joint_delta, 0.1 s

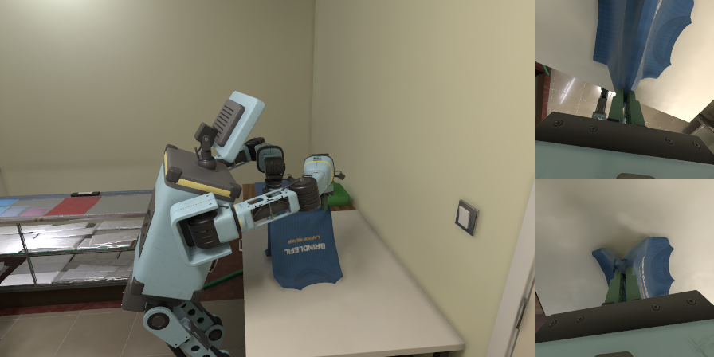R joints 124 2 -94 63 -84 89 60, 582 16 251, 12 0 -99, 0 -100 0, 6. L joints 126 18 -87 116 104 -91 98, 354 15 257, 0 -1 -100, 0 -100 1, 7. Torso joints 441. Base. Camera -32 -1194 875, 27 90 -34, 96 -29 -1

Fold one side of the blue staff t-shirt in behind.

R525497512491509520493498 L527497523484537479495498
